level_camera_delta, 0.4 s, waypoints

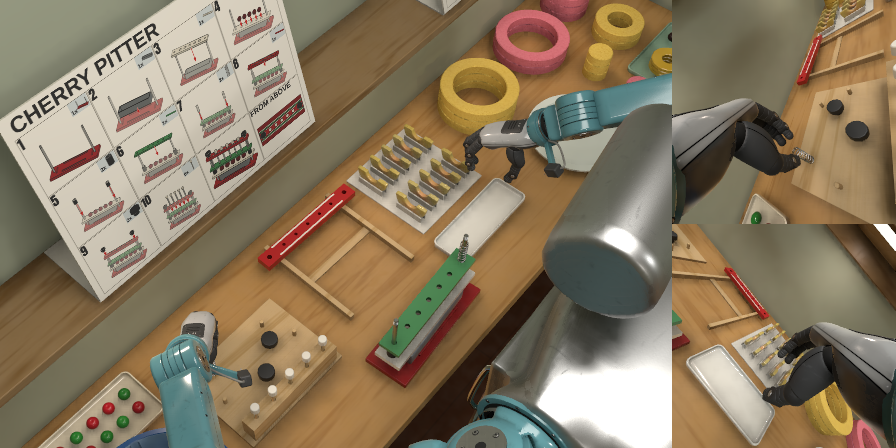R 280 1240 1001, -6 100 3, -89 -7 46, 53, tips 15 13 125, 24 80 126, 6 81 126. L -211 1303 662, 0 100 7, 9 7 -99, 25, tips 15 -27 125, 24 -67 125, 7 -67 125. Base. Camera 1383, 0 82 58, 100 0 0

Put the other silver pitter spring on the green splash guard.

R500500500500500500501t500499500i500500500m500500500 L500544500500500500500t500500500i500499500m500500500
